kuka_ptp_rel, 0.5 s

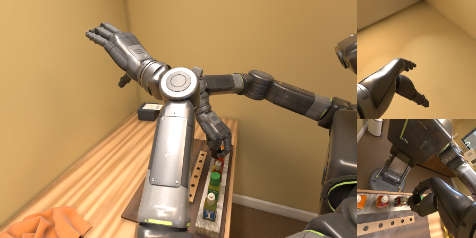R joints 114 -3 -86 66 137 -104 -95, 396 92 191, 1 1 -100, -99 14 -1, 22, tips 15 29 124, 23 66 125, 6 65 125, -10 42 56, -22 42 51. L joints 103 59 -55 113 20 -56 60, 604 275 487, 94 0 -34, -34 0 -94, 96, tips 15 12 123, 21 -106 124, 4 -106 125, -13 -107 122, -28 -104 102. Torso joints 172. Camera 199 528 574, 55 -68 -49, -78 -62 -2

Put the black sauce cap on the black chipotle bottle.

R: PTP_REL {A1 -0.26, A2 0.18, A3 -3.21, A4 2.41, A5 0.43, A6 0.28, A7 -5.73}
R: GRIP(6.4)
L: PTP_REL {A1 -0.29, A2 0.08, A3 -0.06, A4 0.09, A5 -0.23, A6 0.10, A7 0.20}
SET_torso({t1 1.2})
